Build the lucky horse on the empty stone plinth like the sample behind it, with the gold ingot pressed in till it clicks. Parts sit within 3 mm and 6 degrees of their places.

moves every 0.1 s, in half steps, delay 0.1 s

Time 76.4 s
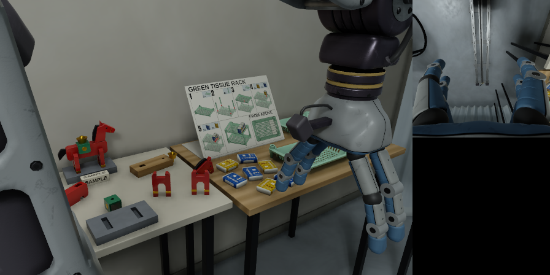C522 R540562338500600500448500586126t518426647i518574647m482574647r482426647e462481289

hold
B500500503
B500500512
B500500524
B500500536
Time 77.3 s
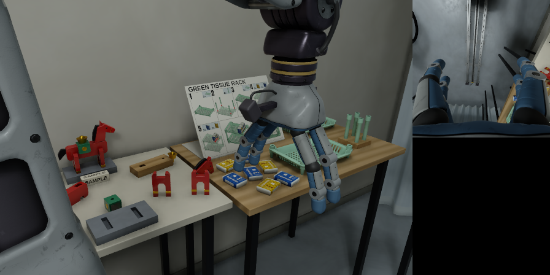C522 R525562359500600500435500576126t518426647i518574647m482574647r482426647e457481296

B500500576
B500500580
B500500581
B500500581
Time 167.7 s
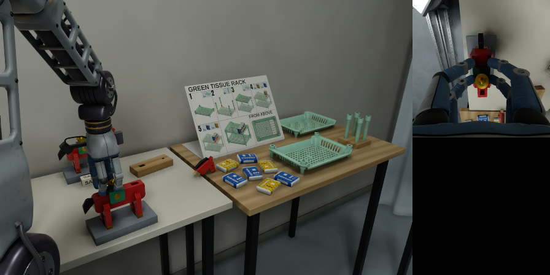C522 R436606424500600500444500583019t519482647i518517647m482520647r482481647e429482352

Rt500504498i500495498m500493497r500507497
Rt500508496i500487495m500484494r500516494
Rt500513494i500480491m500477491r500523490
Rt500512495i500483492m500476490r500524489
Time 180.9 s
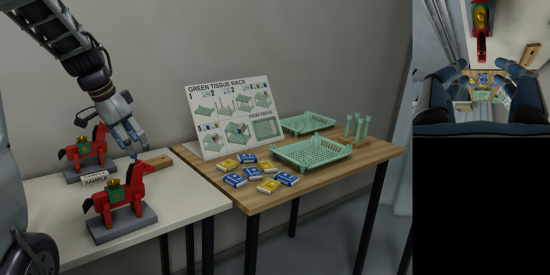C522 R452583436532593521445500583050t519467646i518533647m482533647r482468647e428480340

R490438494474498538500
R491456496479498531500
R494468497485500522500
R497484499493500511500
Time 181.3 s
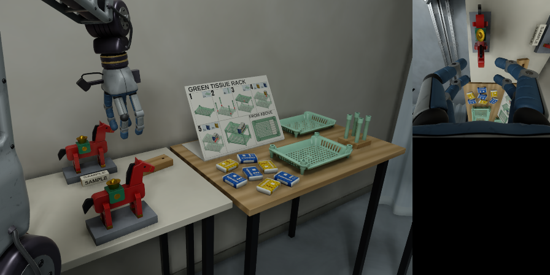C522 R449570434503600503443500583050t519467646i518533647m482533647r482468647e429481343

R502496499
hold
hold
hold
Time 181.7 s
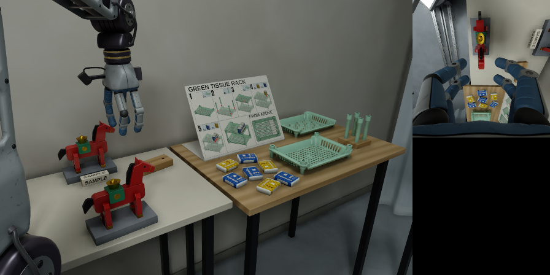C522 R449568433500600500444500583050t519467646i518533647m482533647r482468647e430481344

hold
hold
hold
hold
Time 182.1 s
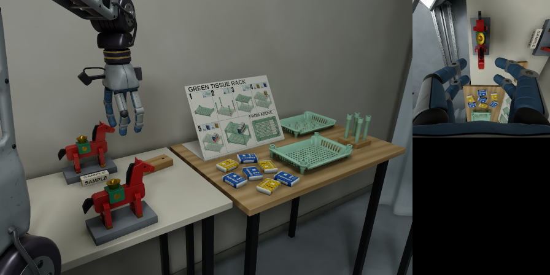C522 R449568433500600500444500583050t519467646i518533647m482533647r482468647e430481344

hold
hold
hold
hold
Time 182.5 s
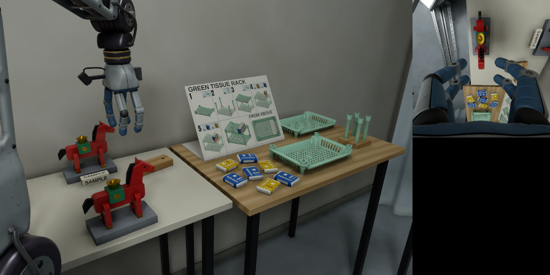C522 R449568433500600500444500583050t519467646i518533647m482533647r482468647e430481344

done
